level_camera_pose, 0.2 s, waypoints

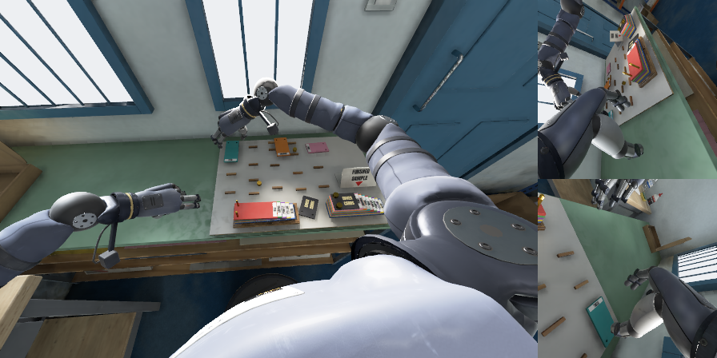R -136 450 487, -22 93 30, -89 -6 -46, 72, tips 15 3 124, 24 90 125, 6 91 125, -10 40 66, -22 39 59. L -260 488 238, -5 92 39, -95 8 -30, 72, tips 15 -3 124, 24 -90 125, 6 -90 126, -10 -40 66, -21 -39 60. Base. Head -23 55. Camera 597, 0 82 58, 100 0 0
R466613372478593530411494454072t500500500i500500500m500500500r500500500l500500500 L435622310495592539405508470072t500500500i500500500m500500500r500500500l500500500 B500500500 E500500

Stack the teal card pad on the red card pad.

R463620383476591534405485473072m500501500 L435622309495592539405508470072 B500500499 E501500
